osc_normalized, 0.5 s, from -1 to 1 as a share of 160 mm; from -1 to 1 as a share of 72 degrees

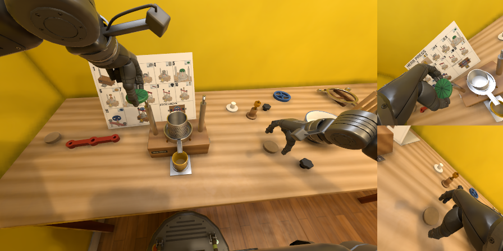R 369 -378 58, 0 0 -100, 100 6 0, 85, tips 15 -3 124, 24 97 126, 6 96 125, -10 41 66, -22 39 59. L 410 106 277, -1 1 -100, -100 -6 0, 52, tips 17 -12 124, 24 -79 125, 6 -79 125, -10 -43 56, -22 -42 51. Base. Head -5 45. Camera 104 -8 488, 65 -6 -76, -8 -100 0

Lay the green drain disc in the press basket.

[0.000, 0.000, 0.000, 0.001, 0.001, 0.000, -0.77, 0.000, 0.000, 0.000, 0.000, 0.000, 0.000, 0.000, 0.000, 0.000, 0.000, 0.000, 0.000, 0.000, 0.000, 0.000, 0.118, -0.550, -0.323, 0.000, 0.000, 0.000, 0.22, -0.005, 0.000, 0.006, 0.000, 0.000, 0.000, 0.000, 0.000, 0.000, 0.000, 0.000, 0.000, 0.000, 0.000, 0.000, 0.000, 0.000, 0.000, 0.000, 0.000]
